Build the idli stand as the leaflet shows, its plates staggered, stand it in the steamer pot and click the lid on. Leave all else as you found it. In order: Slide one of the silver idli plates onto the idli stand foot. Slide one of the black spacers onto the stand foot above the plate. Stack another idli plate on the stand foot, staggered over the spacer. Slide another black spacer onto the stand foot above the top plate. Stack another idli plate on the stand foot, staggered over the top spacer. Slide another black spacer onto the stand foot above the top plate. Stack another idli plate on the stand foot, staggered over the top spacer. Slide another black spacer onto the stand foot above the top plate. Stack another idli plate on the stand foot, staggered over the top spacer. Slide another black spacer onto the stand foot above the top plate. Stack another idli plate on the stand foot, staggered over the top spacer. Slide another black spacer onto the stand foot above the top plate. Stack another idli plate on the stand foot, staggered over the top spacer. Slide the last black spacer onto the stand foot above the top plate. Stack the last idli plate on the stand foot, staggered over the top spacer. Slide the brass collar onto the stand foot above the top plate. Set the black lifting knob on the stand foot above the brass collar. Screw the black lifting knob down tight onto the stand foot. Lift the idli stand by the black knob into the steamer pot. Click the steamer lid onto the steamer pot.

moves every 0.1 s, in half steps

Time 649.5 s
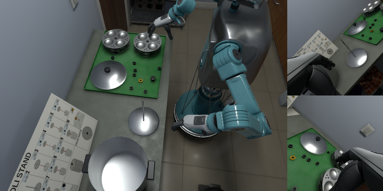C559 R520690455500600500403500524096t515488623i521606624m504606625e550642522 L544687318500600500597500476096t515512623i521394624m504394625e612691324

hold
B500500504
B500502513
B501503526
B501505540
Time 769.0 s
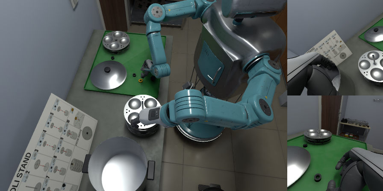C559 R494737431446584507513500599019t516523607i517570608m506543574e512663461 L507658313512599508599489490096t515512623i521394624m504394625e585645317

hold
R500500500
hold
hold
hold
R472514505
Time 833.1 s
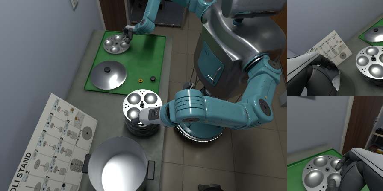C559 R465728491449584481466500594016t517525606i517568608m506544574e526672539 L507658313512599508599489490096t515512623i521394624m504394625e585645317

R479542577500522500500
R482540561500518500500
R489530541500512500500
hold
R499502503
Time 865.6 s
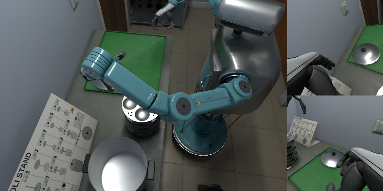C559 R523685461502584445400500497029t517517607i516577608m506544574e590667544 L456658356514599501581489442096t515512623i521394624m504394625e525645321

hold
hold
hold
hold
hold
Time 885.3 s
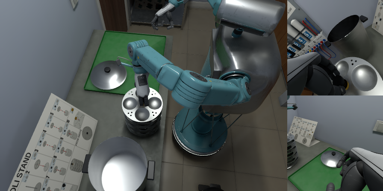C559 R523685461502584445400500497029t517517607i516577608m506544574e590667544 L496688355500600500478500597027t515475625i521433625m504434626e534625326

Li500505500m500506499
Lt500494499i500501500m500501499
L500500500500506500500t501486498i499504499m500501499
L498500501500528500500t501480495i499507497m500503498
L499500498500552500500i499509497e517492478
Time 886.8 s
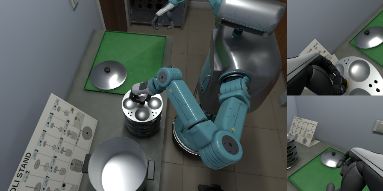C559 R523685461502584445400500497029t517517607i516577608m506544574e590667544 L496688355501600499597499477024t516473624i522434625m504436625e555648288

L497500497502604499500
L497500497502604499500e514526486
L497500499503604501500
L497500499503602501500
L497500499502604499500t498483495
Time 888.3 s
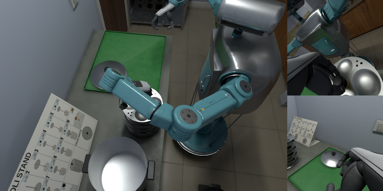C559 R523685461502584446400500497029t517517607i516577608m506544574e590667544 L496688355500600500412500452023t515473624i522433625m504435626e530649309

Lt499486496i499509497
Lt500494499i500504499m500502499
Lt500501500i500499500m500499500
L498500501500494500500t500501500i500499500m500499500
L500500500500472500500t500502500i500498500m500498500
L500500500500448500500t500502500i500498500m500498500
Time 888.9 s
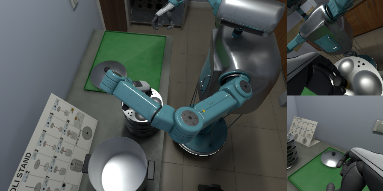C559 R523685461502584445400500497029t517517607i516577608m506544574e590667544 L496688355500600500420500440028t516475624i522431625m504432626e531649308

L500500500500422500500t500504500i500496500m500495500e544500448
L500500500500402500500t500504500i499496500m500495500
L499500498500394500500i499498500
L499500498500392500500
L500500500502392499500e572514443
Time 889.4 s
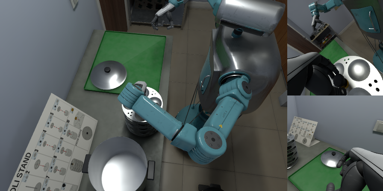C559 R523685461502584445400500497029t517517607i516577608m506544574e590667544 L496689355500600499498499400037t515479624i521427625m504427626e546651292

L500500500502394499500
L502498499501396502500
L500500500500396500500
L500498500502398499500e526492490
L500500500502398499500
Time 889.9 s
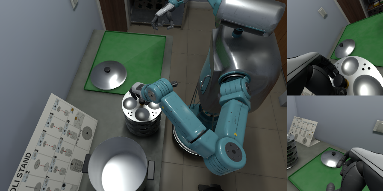C559 R523685461502584445400500497029t517517607i516577608m506544574e590667544 L496688355501600500580499440037t515479624i521427625m504427626e559653284

L500498500501396502500e487480512
L498500501500392500500
L498500501500392500500
L498498501501392502500e450428563
L500498500501392502500
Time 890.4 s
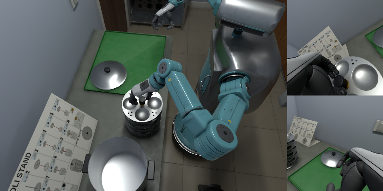C559 R523685461502584446400500497029t517517607i516577608m506544574e590667544 L496688355500600500595500532037t515479624i521427625m504427626e550642293

L500500500500392500500
L500502500500392500500e450440591
L500500500500392500500
L500498500500392500500e461466585
L501502502500394500500e466478576
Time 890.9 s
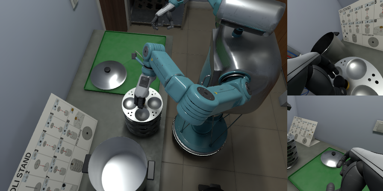C559 R523685461502584446400500497029t517517607i516577608m506544574e590667544 L496688355500600500525499597037t515479624i521427625m504427626e538628315

L501500502498406501500e476484564
L500500500498422501500e489482552
L500500500500452500500
L500498500500482500500
Le503494503
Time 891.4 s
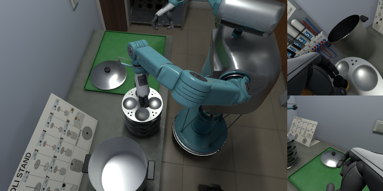C559 R523685461502584446400500497029t517517607i516577608m506544574e590667544 L496688355500600500477500597037t515479624i521427625m504427626e534625326

L500502500500500500500
hold
Lt500497500i500502500m500503500
Lt500494500i500505500m500506500
Li500505500
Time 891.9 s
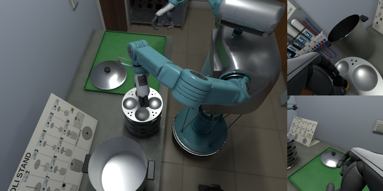C559 R523685461502584445400500497029t517517607i516577608m506544574e590667544 L496688355500600500477500597030t515476625i521430625m504431626e535624327

L500500500500502500500t500495500i500505500m500506500
Lt500501500i500505500m500506500
Li500501500m500506500
Lt500494499i500503499m500501499
L500500500500502500500t501486497i500506498m500502498
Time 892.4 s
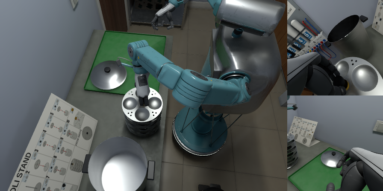C559 R523685461502584445400500497029t517517607i516577608m506544574e590667544 L496688355500600500478500598026t516476625i521434625m504435626e535624327

L500500500500504500500t501484496i500507498
L500500500500522500500t500487497
L499500498500546500500m500504498
L499500498500574500500t500487497
L499500498500594500500t501486497i499507498e533502442
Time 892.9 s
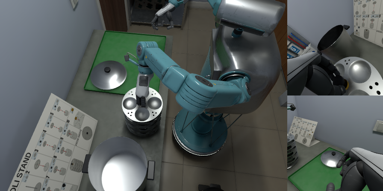C559 R523685461502584445400500497029t517517607i516577608m506544574e590667544 L496689355500600500519500598024t516474624i521434625m504435625e537624322

L499500498502606499500t501484496i499508498
L499500498502608499500t501483495i499509497m501504498
L499500498500608500500m501504499e534562402
L499500498500606500500e535582400
L499500496500606500500t499484496
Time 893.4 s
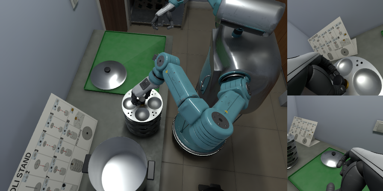C559 R523685461502584445400500497029t517517607i516577608m506544574e590667544 L496689355501600500592499539024t517474624i521434625m504436625e547635299

L497500499500608500500
L497500499502608499500
L499500498502608499500
L499500498503606501500
L497500499502602499500e516526485
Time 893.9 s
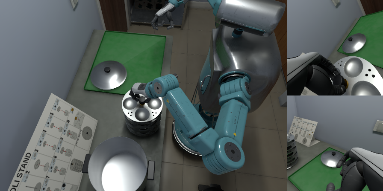C559 R523685461502584445400500497029t517517607i516577608m506544574e590667544 L496689355500600499584499445024t517473624i521434625m504435625e558653285

L497500497502602499500
L497500499502602499500
L497500499502604499500
L497500499502606499500e449484534
L497500499502608499500
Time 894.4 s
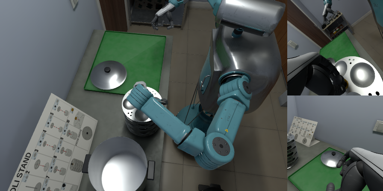C559 R523685461502584445400500497029t517517607i516577608m506544574e590667544 L496689355500600500504500400024t517473624i521433625m504435625e551653288

L498500501500608500500
L498500501499608498500
L498500501499608498500e428484574
L498500501499598498500t498486496i500511498m500506498
L498498501499582498500e454486562
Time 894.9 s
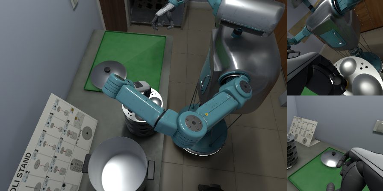C559 R523685461502584446400500497029t517517607i516577608m506544574e590668544 L496689355500600500422500437024t516472624i521433625m504435625e534650304

L500498500499556498500
L500500500500526500500
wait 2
Lt499490497i500508498m500504498
Lt500497499i500502499m500501499
L498500501500498500500t500501500i500499500m500499500
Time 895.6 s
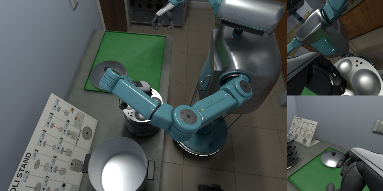C559 R523685461502584445400500497029t517517607i516577608m506544574e590667544 L496689355500600500412500452025t516473624i522433626m504434625e530649309

L498500501500494500500t500501500i500498500m500499500
L500500500500472500500t500502500i500498500m500498500
L500500500500448500500t500502500i500498500m500498500e527498465
L500500500500422500500t500505500i499495500m500494500
L500500500500402500500i499497500
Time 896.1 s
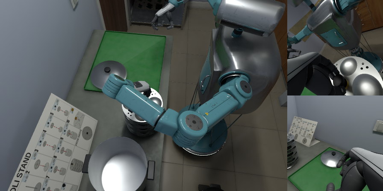C559 R523685461502584445400500497029t517517607i516577608m506544574e590667544 L496689355500600500435500424032t516477624i522429626m504430625e536649303

L499500498500394500500e569508431
L499500498500392500500
L500500500500392500500
L500500500502394499500
L500498500503396501500e559510464
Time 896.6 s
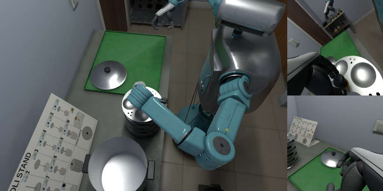C559 R523685461502584445400500497029t517517607i516577608m506544574e590667544 L496689355500600499527499404038t516480624i521427626m504427625e553653287

L502498499501398502500
L503498501500398500500
L500500500502396499500
L497500499502394499500
L497500499500394500500
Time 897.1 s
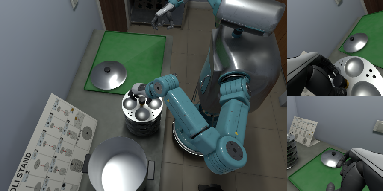C559 R523685461502584445400500497029t517517607i516577608m506544574e590667544 L496689355501600500594499465038t516480624i521427626m504427625e558650285

L498500501500392500500
L499498503501392502500
L500500500501392502500
L500500500500392500500e444438585
L500500500500392500500e451438593
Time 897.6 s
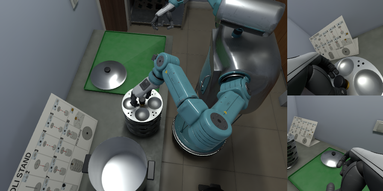C559 R523685461502584446400500497029t517517607i516577608m506544574e590667544 L496689355500600500581500559038t516480624i521427626m504427625e545635302

L500500500500392500500
L500500500500392500500e460470583
L501500502500394500500
L501500502498406501500e475486562
L500500500498422501500e487484548
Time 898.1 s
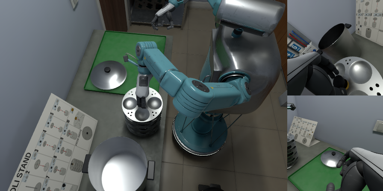C559 R523685461502584446400500497029t517517607i516577608m506544574e590667544 L496689355500600500499500600038t516480624i521427626m504427625e535627322

L500498500500452500500
L500498500500482500500
hold
hold
Lt500497500i500503500m500502500
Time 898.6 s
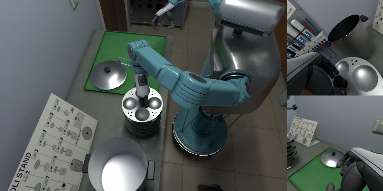C559 R523685461502584445400500497029t517517607i516577608m506544574e590667544 L496688355500600500477500597038t516480624i521427626m504427625e534626326

Lt500494500i500506500m500505500
Li500506500m500505500
L500502500500502500500t499495500i500506500m500505500
Lt499501500i500506500m500505500
Li500501500m500505500
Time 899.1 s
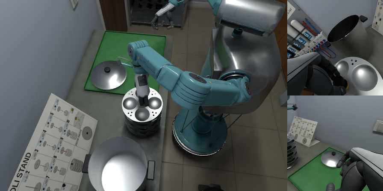C559 R523685461502584445400500497029t517517607i516577608m506544574e590667544 L496688355500600500478500598027t515476625i521434626m504435626e534626326

L500500500m500506500
L500500500500506500500m500506500
L500500500500528500500t500495499i500506499m500501499
L498500501502554499500t501488498i500509498m500502498e517492478
L498502501502578499500t501486497i500510497m501503498
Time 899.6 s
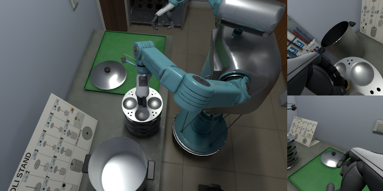C559 R523685461502584445400500497029t517517607i516577608m506544574e590667544 L496689355501600500506500600024t515475624i521435626m504437625e536625323

L498502501500596500500t501488497
L500500500501606502500t501488497
L500500500500608500500t501487497i499510497m500504498
L500502500500606500500t501485496i499511497m500505498
L500502500502606499500t501484496i499512497e543572409
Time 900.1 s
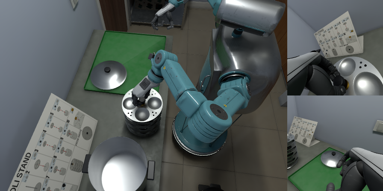C559 R523685461502584445400500497029t517517607i516577608m506544574e590667544 L496689355500600500585500552024t516475624i521435626m504437625e545631303

L500500500502606499500e544590411
L500500500500606500500t500485496
L500502500498606501500
L500502500499608498500
L499502498499606498500
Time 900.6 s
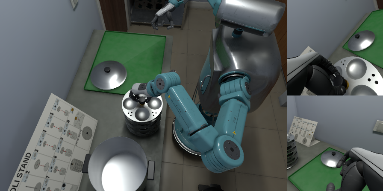C559 R523685461502584445400500497029t517517607i516577608m506544574e590667544 L496689355500600500591500458023t516475624i521435626m504437625e557652286

L499502498500604500500
L499500498499602498500
L499500498501602497500e474494515
L499502498501604497500
L499502498499606498500
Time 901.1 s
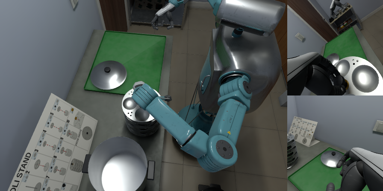C559 R524685461502584445400500497029t517517607i516577608m506544574e590667544 L496689355499600500520500402023t517474624i521435626m504437625e554655287

L499502498499608498500e435482548
L499500498499608498500
L499500498499608498500
L499502498497608499500t498486497i499514496e430486573
L499500498497596499500
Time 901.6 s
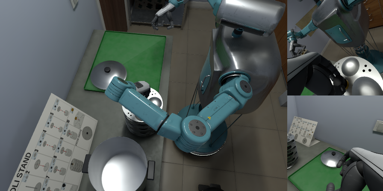C559 R524686461502584445400500497029t517517607i516577608m506544574e590667544 L496689355499600501430500428023t516474624i521434626m504437625e536651301

L497500499497580499500e457482560
L497500499497550499500
L497500499497520499500
hold
hold
L498500501497500499500t500492498i500509498m500504499
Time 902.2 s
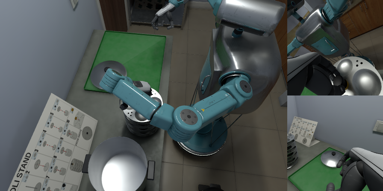C559 R524685461502584445400500497029t517517607i516577608m506544574e590667544 L496689355500600501412500452023t515474624i521434626m504436625e531649309

Lt500499500i500502500m500501500
Lt500501500i500499500m500499500
L497500499497494499500t500501500i500499500m500498500
L498500501497472499500t500502500i500498500
L498502501500448500500t500503500m500498500
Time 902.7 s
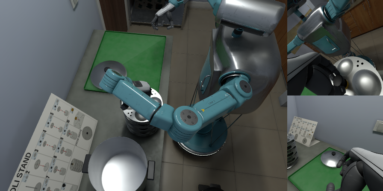C559 R523685461502584445400500497029t517517607i516577608m506544574e590667544 L496689355500600500417500445028t515475624i521431627m504433626e531649308

L500500500500422500500t500506500i499493499m500493499e543506446
L500500500500402500500t500504500i499494498
L500498500500394500500t500502500e571508430
L502500499502394499500i500500499
L502500499502394499500i501502500
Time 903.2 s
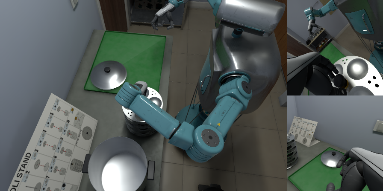C559 R523685461502584445400500497029t517517607i516577608m506544574e590667544 L496689355500600499487499401039t515480624i520425625m504427625e546652292

L500500500500394500500e566512454
L500500500500394500500m500501500
L500498500502396499500
L500500500502398499500
L500500500500398500500e507482501
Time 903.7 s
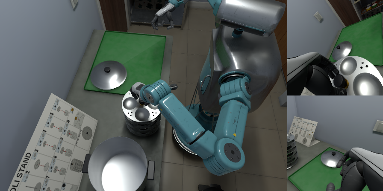C559 R523685461502584445400500497029t517517607i516577608m506544574e590667544 L496689355501600499574499433038t515480624i521427625m504427625e559654284

L500500500500396500500
L498498501501392502500
L498500501501392502500
L498498501501392502500
L500498500500392500500
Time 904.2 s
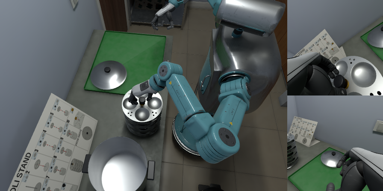C559 R523685461502584446400500497029t517517607i516577608m506544574e590667544 L496689355500600500597500523038t515480624i521427625m504427625e551642293

L500500500500392500500e444436585
L500502500500392500500e450442591
L500500500500392500500
L501500502500392500500e457472582
L501500502500394500500e468474575
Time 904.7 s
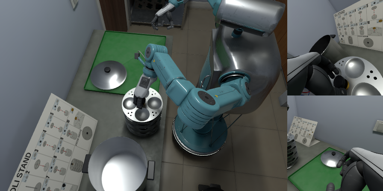C559 R523685461502584446400500497029t517517607i516577608m506544574e590667544 L496689355501600500534499594038t515480624i521427625m504427625e537629315

L501500502498406501500e482472568
L500500500498422501500e490480551
L498498501500452500500
L500500500500482500500
hold
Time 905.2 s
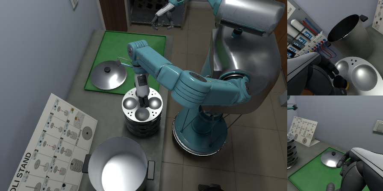C559 R523685461502584446400500497029t517517607i516577608m506544574e590667544 L496689355501600500477500597038t515480624i521427625m504427625e534625326

L500500500
Lt500498500i500501500m500501500
Lt500495500i500504500m500504500
Lt500495500m500504500
Lt500495500i500504500m500504500
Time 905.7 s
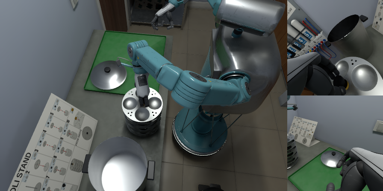C559 R523685461502584445400500497029t517517607i516577608m506544574e590667544 L496689355500600500478500597030t515476625i521431625m504431625e534625326

Lt500499500i500504500m500504500
L499500498500502500500t500501500i500504500m500504500
Li500504500m500504500
Li500499500m500505500
L500500500500502500500m500505500
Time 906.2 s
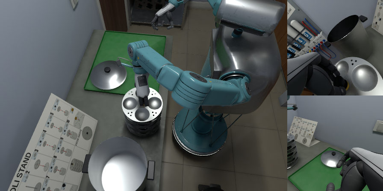C559 R523685461502584445400500497029t517517607i516577608m506544574e590667544 L496689355500600500479500598027t515477625i521434625m504436625e534625326

L501502502500520500500t500495499i500502500m501500500
L501502502501544502500t501485497i499509498m501502498
L500502500500570500500t501479494i499513496m501505497
L497502499500588500500m500506497e527502450
L499502498502596499500t501480494i499514496m500507498
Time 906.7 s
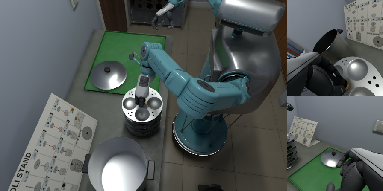C559 R523685461502584445400500497029t517517607i516577608m506544574e590667544 L496689355500600500534500594023t515474624i521435625m504437625e538625319

L499504498502598499500t501477493i499515495m500508497
L499504498500600500500t502475492i499517495m501509497e533546416
L500504500500600500500t502473491i500517494
L499506498500598500500e540578411
L499506498499598498500
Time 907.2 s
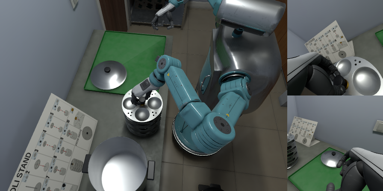C559 R524685461502584445400500497029t517517607i516577608m506544574e590667544 L496689355499600500595501530022t516474624i522436625m504437625e548638297

L499504498501598497500
L499506498501598497500
L499506498502598499500
L499506498500600500500
L499504498499600498500
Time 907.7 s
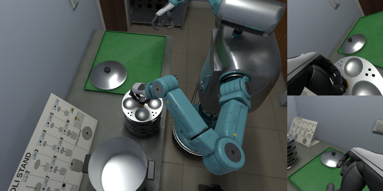C559 R523685461502584445400500497029t517517607i516577608m506544574e590667544 L496689355499600499582500443022t516474624i522435625m504437625e558654284

L499504498501598497500e497508499
L497504499501582497500
L499504498501562497500
L499504498501550497500
L499504498501546497500
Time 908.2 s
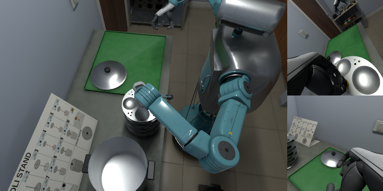C559 R523685461502584445400500497029t517517607i516577608m506544574e590667544 L496689355499600500533500406022t518473624i522435625m504437625e555655286

L499504498499546498500
L500504500499548498500t498474491i498518494
L500504500499548498500
L500504500499548496500t495475491e467486526
L500504500499548496500
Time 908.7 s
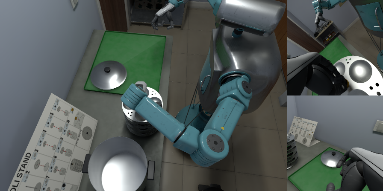C559 R523685461502584445400500497029t517517607i516577608m506544574e590667544 L496689355499600500491500400021t522472624i521434625m504439625e548653291

L502504499499548498500t492475491i500520493
L502504499501534497500
Lt490476491
hold
Lt489475491
Lt491479493i499517495m500505498
Lt495491498i499507498m500502499
Lt500501500i500499500m500499500
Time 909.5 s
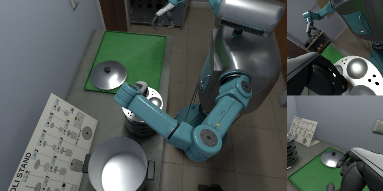C559 R523685461502584445400500497029t517517607i516577608m506544574e590667544 L496689355499600501473500404022t523473624i521433626m503439625e544652294

Lt500501500
Lt499502500i501499500m501498500
Lt499502500i500498500m501498500
L502504499499498498500t499504500i500496500m500495500
L502506499t496510500i500490500m500489500
